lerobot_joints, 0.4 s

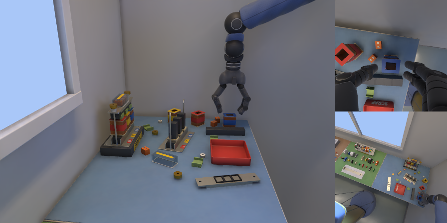R joints 90 86 -116 89 -65 0 -96, 531 -820 936, 0 0 -100, -99 -15 0, 67, tips 0 -46 176, 15 44 178, -15 44 178. Torso joints 895. Base. Camera 562 317 1322, 20 -92 -34, -98 -21 -1
{"j1.pos": 89.9, "j2.pos": 85.8, "j3.pos": -115.5, "j4.pos": 88.6, "j5.pos": -64.5, "j6.pos": 0.2, "j7.pos": -95.9, "grip.pos": 44, "thumb_x.pos": 0.0, "thumb_y.pos": -45.6, "thumb_z.pos": 176.4, "index_x.pos": 15.2, "index_y.pos": 44.4, "index_z.pos": 178.1, "middle_x.pos": -15.2, "middle_y.pos": 44.1, "middle_z.pos": 177.9, "t1.pos": 895.0, "forward.pos": 0.0, "left.pos": 0.0, "turn_left.pos": 0.0}

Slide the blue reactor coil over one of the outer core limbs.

{"j1.pos": 91.2, "j2.pos": 84.4, "j3.pos": -120.3, "j4.pos": 87.6, "j5.pos": -61.1, "j6.pos": 0.9, "j7.pos": -95.4, "grip.pos": 44, "thumb_x.pos": 0.0, "thumb_y.pos": -45.9, "thumb_z.pos": 176.4, "index_x.pos": 15.2, "index_y.pos": 44.7, "index_z.pos": 178.1, "middle_x.pos": -15.2, "middle_y.pos": 44.0, "middle_z.pos": 178.0, "t1.pos": 894.5, "forward.pos": 0.0, "left.pos": 0.0, "turn_left.pos": 0.0}
